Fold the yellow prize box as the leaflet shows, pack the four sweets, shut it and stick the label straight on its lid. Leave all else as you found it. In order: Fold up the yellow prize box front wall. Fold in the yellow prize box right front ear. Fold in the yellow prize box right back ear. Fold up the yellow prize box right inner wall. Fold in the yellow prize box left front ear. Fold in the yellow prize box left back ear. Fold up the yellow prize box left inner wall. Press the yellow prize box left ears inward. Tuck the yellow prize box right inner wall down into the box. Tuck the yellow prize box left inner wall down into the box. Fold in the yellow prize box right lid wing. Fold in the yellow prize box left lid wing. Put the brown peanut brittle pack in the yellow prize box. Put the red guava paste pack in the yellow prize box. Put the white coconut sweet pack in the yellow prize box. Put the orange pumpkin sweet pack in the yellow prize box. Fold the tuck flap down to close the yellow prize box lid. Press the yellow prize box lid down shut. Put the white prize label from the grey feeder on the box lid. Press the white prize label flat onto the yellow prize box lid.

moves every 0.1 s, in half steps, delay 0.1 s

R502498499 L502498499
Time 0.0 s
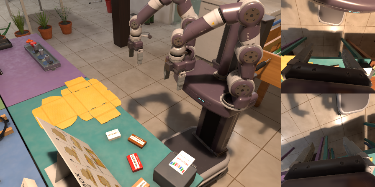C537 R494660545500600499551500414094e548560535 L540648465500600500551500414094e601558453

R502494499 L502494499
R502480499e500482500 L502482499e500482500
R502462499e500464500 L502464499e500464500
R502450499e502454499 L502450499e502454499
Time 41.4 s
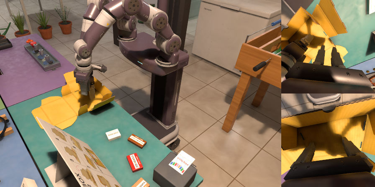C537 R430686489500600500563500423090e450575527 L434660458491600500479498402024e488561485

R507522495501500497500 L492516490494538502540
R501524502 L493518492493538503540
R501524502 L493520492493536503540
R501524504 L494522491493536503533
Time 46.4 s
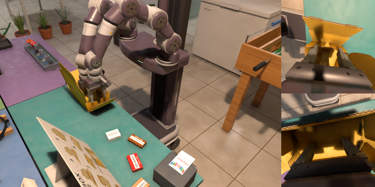C537 R431689487501600500563499423089e449577525 L446675467496600504422499437062e486564485

R500522504 L500516500
R496500506
R492474512
R484442524
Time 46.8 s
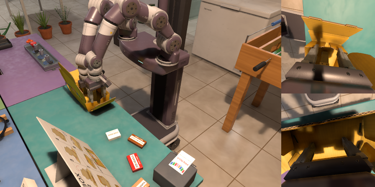C537 R431687488502600501563500423090e449576526 L446675467495600503422498437061e486563485

R480420532500500500500
R481418533496500500500 L503516501
R482422531490502497460
R475424540488502496460
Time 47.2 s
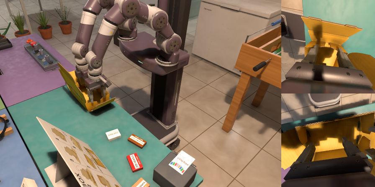C537 R427672494502600498563498423090e450563537 L446675467495600503422498437061e486563485

R466426555485502495462
R454446574485500495500
R446472586488500496500
R438492592488502496500
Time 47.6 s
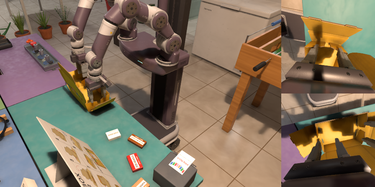C537 R420660507505599487562487423046e447553552 L446675467495600503422498437061e486563485

R432500588488502496500
R422506579488502496500
R418512570488502496500
R422512559486502497500
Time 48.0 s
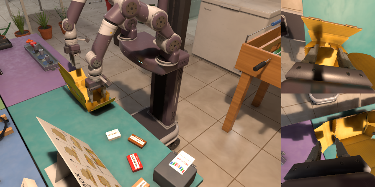C537 R404660524508597477561478424046e438554563 L446675467495600503422498437061e486563485

R434510546487502499500
R459506527493500499500
hold
hold
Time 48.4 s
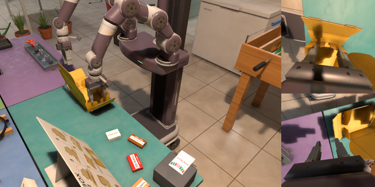C537 R393661532509595470560471426046e431557568 L446675467495600503422498437061e486563485

hold
hold
hold
R499502498
hold
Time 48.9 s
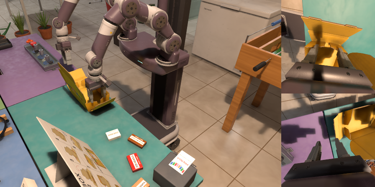C537 R393661532509595470560471426046e432557567 L446675467495600503422498437061e486563485

R501500497
hold
hold
R490524502494504502500
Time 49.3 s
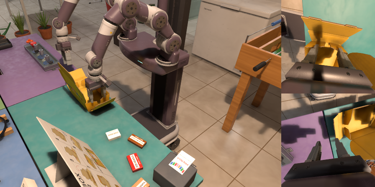C537 R393662532509595470560471426046e432557567 L446675467495600503422498437061e486563485

R480550499488506503500
R481566490486506502500
R491562478486506503500
R518526454491504504500
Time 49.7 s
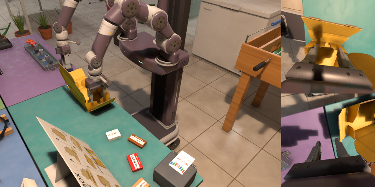C537 R390673530506592462558465426046e425565567 L446675467495600503422498437061e486563485

R544488433
R553472429 L501520504
R548480438 L500520506504500499492
R542492444 L499520507
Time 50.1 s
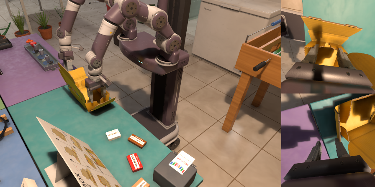C537 R398671518505592460558465426046e431562560 L446676467495600503422498437061e486563485

R537502448 L498518505503500497490
R537508453 L500516504
R535510458
R532512461
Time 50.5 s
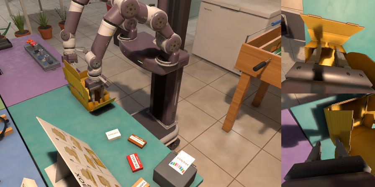C537 R406671508505592460557464426046e435562554 L446676468496600503423499437043e485564485

R528514463
R527518465
R523522471501500502500
R514524481510500509497
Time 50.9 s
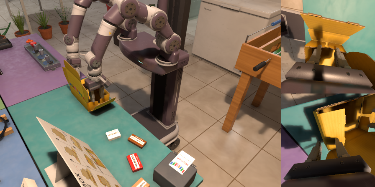C537 R412674501505592460557464426046e438565549 L445676468496600503422499437043e485564485

R504524494521500515496
R501528497525500520500
R500530496525498520500
R500528496523498519500
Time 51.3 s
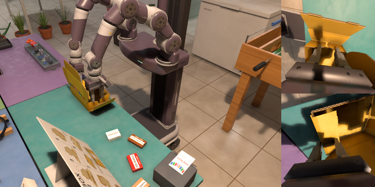C537 R413680499493597477561485422042e440566540 L445676468496600503422499437043e485564485

R499526498522500517490
R497522503520500518490
R493516505517500517493
R492512507
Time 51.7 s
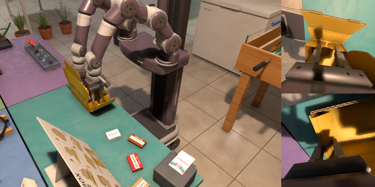C537 R412684500482598490562503421033e443568534 L445676468496600503422499437044e485564485

R491508506502500506492
R490506508496500512500
R490506508491500521500 L503512501
R493504509486498523500
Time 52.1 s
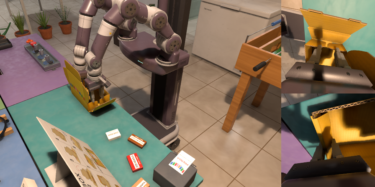C537 R411684501476596488562506422025e445568536 L445676468496600504422499437043e485564485

R497504510484498526497e542528546 Le492508497
R497502510484500526500
R499500507483500528500
R498498505480498532489e557552568 Le494506496
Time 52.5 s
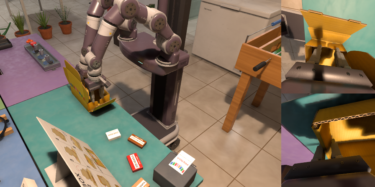C537 R411684501460589475562506421023e455575547 L445676468496600504422499437043e485564485

R497498508477498535500e551552562 Le492506497
R495498509477498535495e536544542 Le492506497
R497500508483498526500e515524516
R498502505
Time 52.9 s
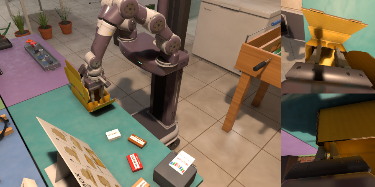C537 R410682502441570460561506421014e462583556 L445676468496600504422499437044e485563485

R500508504
R500516504
R500524504503498501500
R498532505503498501507e490520487
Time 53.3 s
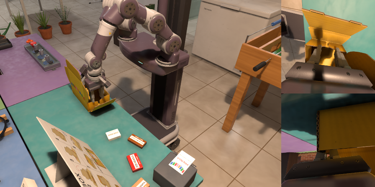C537 R410683502440569459561506421014e462584556 L445676468496600503422499437044e484564485

R498534505e487518479
R498530505e487514479
R498528505
R498528505
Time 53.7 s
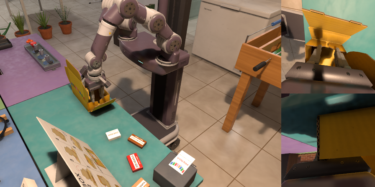C537 R410685502441570459561505421015e461584554 L445677468495600503422499437044e484563484

hold
hold
R497522503 L500502504
R497518503e491508484 L499494507502498499500e510500509
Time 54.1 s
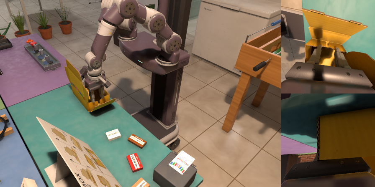C537 R410685502442571460561505421014e460584554 L445676468496600503422499437044e484563485

R497516503 L500482506504484499500e516494507
L501470504506470500500e518486501
L503462501509464501500e521478498
L504464500511462500500
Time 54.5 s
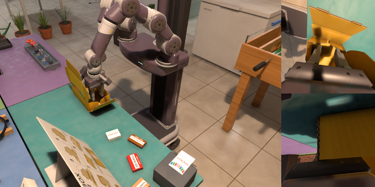C537 R411685502442571460561505421014e459583552 L446672469495600506432501427044e488561486

L507462497509462501500
L512462493509462501503
L520468490509462501500
L524474484509462501500
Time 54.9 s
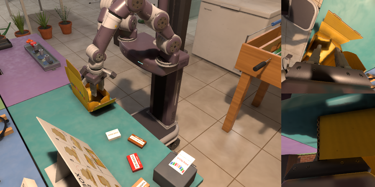C537 R411685502442571460561505421014e460583552 L449663468491599511458506409047e494556486

L527480481508464499500
L526484474508464499500
L525490471509462501500
L524496469509462501500
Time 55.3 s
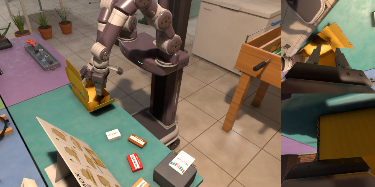C537 R411685502442571460561505421014e460583552 L454660463487598514484512402047e500553483

L523500467508464499500
L521500466508464499500
L520502464509462501500
L518502465509462501500
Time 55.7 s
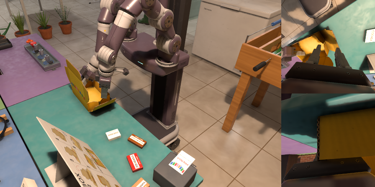C537 R411685502442571460561505421014e460583552 L459660456483597517508518402047e503553479

L516504464509462501500
L513504462508464499500
L512506461506464500500
L510506461506462500500
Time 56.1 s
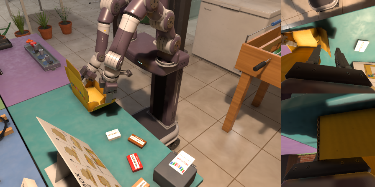C537 R411685502442571460561505421014e460583552 L462660448478596518534525409047e506555474

L508506467509462501500
L506504472507466501500
L502502484504478500500
hold
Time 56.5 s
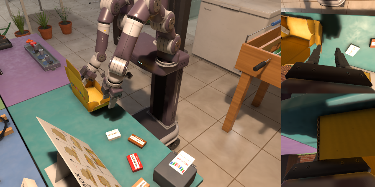C537 R411685502442571460561505421014e460583552 L464662442473595517556530423047e508556470

hold
L498500501
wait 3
L498500501
hold
hold
L495522493500496506500
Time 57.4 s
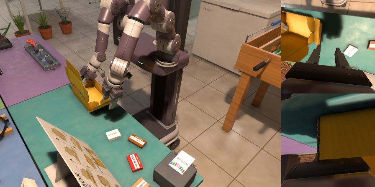C537 R411685502442571460561505421014e460583552 L464662442473595517557530423047e507556470

L490546487501494513500
L482562488500494515500
L474558500499494513500
L461530531499496509500
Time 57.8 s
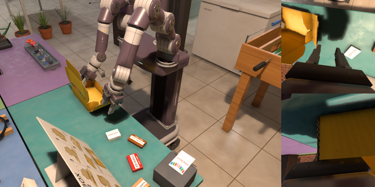C537 R411685502442571460561505421014e460583552 L462671440465592516557535425047e505563464

L450498557
L452484562
L461486552
L465496546
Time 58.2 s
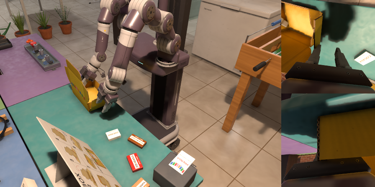C537 R411685502442571460561505421014e460583552 L453671450462591515557536426047e500561471

L465502542
L467506541
L467508541
L469512541
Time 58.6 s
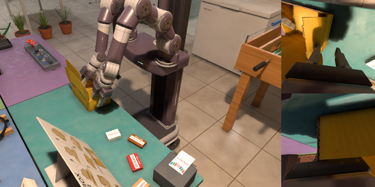C537 R411685502442571460561505421014e460583552 L446672459462591515557536426047e496561476

L470514538
L473518535
L477522529499500498497
L486526519490500491500
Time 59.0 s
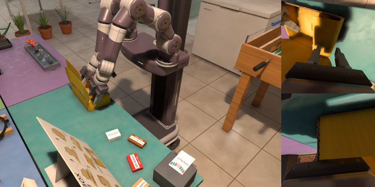C537 R411685502442571460561505421014e460583552 L440675466462591515557536426047e491564479

L495526509481500484497
L496534506477502479500
L494534507477500479500
L493532503478500483500
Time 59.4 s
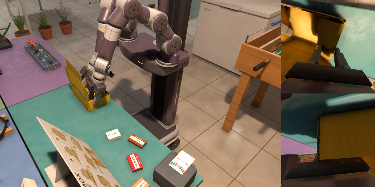C537 R411685502442571460561506421014e460583552 L440680467476597498560514421043e484564484

L494530500481500486490
L495524498482500488490
L497522497482500488490
L498518494488498492500
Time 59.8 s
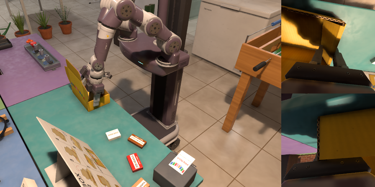C537 R410685503442571460561505421014e459583552 L441683466485598486560498420030e480567488

L499516496495498498490
L500512494493500505490
L499512492487500512500
L500510494483500516496
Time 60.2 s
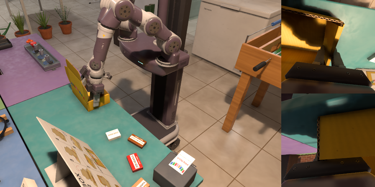C537 R410685503442571460561505421014e459583552 L441684465483597481560495420025e480567488

L500510496481500516500
L500506496480500519500
L501504497478500522500
L501502497476502525500
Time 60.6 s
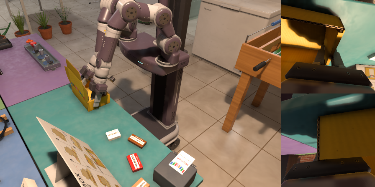C537 R410685503443571460562505421014e459583552 L441684465469591471560495420024e493573495

L501502497473502528490
L502500495471502531500e558548531
L503502497471502529490
L497502499478502522500
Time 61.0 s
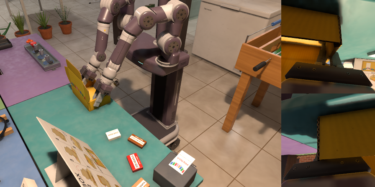C537 R411685502443571459563505422014e459583553 L442683464451576457561495421015e506582501

L499504503
L500510504496500501500
L501518504e482508499
L501526504e477512496
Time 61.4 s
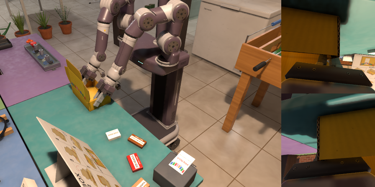C537 R411685503443571459563505422014e459583552 L441683463445569453561495421014e505583501

L501534504499500496508e477516496
L501536504e478518498
L500530504498502494506e480514497
L500528504e477514496
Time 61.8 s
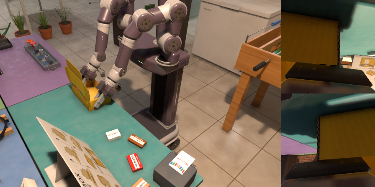C537 R411685503443571459563505422014e459583552 L442685464445569453561495421015e502584500

Re503516490 L499526503e478516498
hold
hold
hold
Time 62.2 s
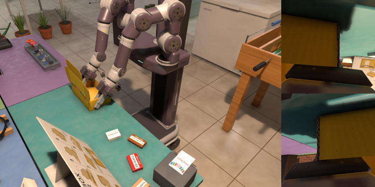C537 R411685503443571459563505422014e459583552 L442686464446571454561495421015e501583500

R498500501513506499520 L497504499499500487519
R501484502526508490500 L499486498506498472500
R505466502530508484500 L503464501509496468500
R513454510529506480500 L513454510513494467500
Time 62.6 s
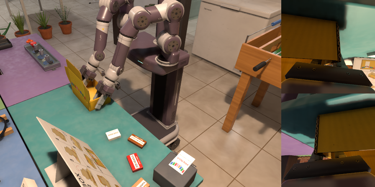C537 R411684503447579469561510421034e457575548 L442685464457579457560490421034e497575499

R519452514528506478500 L519452516514494466500
R519454514527506476500 L519454516515494468500
R517458517524506475500 L518458519518496469500
R520462522523506476500 L520464524520494470500
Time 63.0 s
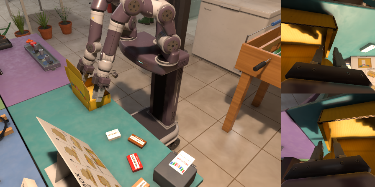C537 R415674505461591488560516422034e453559540 L445675467478591465561485422034e487559497

R512464534522508474500 L514472540523494471500
R498466548522508468500 L497482562525494471500
R481474551510504466466 L477496576526496479500
R468484543489502472500 L462512578524498495500
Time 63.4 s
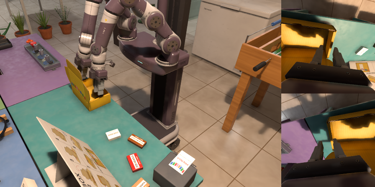C537 R416667514484599503560513421022e449554545 L445670479499598482561486422034e484556499

R453490528472502479500 L462530567517500506540
R444492510469502482500 L470550553515500511540
R441494492469502482500 L476564538513500510540
R441498476467502483500 L483572522509500507516
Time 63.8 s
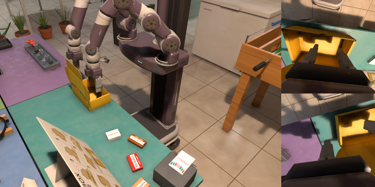C537 R406665517497599485559490420000e439554554 L439678490495600492561497421087e477563501

R444498469467502483500 L492564512
R446498463465502484500 L498546505
R453498458465500484500 L501528502
R462500453465500484500 L502520499
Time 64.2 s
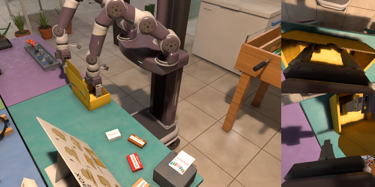C537 R394665510509592462555464425000e427562557 L436689492493600495561500421089e472570501

R478502446473502487500 L504522499
R501504444486502493500
R527502461
R545500493
